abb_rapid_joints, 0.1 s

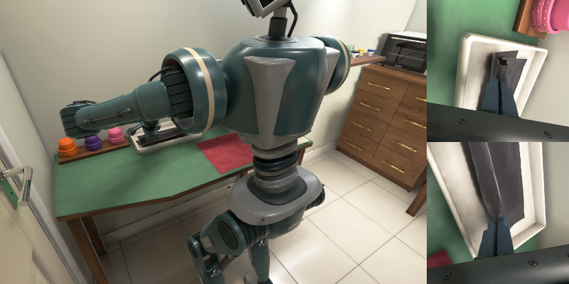R joints 86 0 -127 81 -128 56 17, 529 14 796, 54 -2 -84, 84 -4 54, 2. L joints 63 44 -93 99 31 -58 -16, 534 193 799, 56 -1 -83, 83 -2 56, 2. Torso joints 408. Base. Camera -383 434 1374, 70 -46 -55, -54 -84 2
T_ROB_R: MoveAbsJ [86.1,0.5,-126.5,80.6,-128.0,56.4,17.0], vmax, fine, tool0;
T_ROB_R: g_MoveTo 2.2;
T_ROB_L: MoveAbsJ [62.6,43.9,-93.4,99.3,31.4,-57.9,-16.5], vmax, fine, tool0;
T_ROB_L: g_MoveTo 2.1;
Set_torso [407.9];
Set_base [0.0,0.0,0.0];

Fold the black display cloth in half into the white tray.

T_ROB_R: MoveAbsJ [86.0,0.4,-126.7,80.5,-128.0,56.3,17.1], vmax, fine, tool0;
T_ROB_R: g_MoveTo 3.0;
T_ROB_L: MoveAbsJ [62.7,43.8,-93.6,99.2,31.3,-57.8,-16.3], vmax, fine, tool0;
T_ROB_L: g_MoveTo 3.0;
Set_torso [433.8];
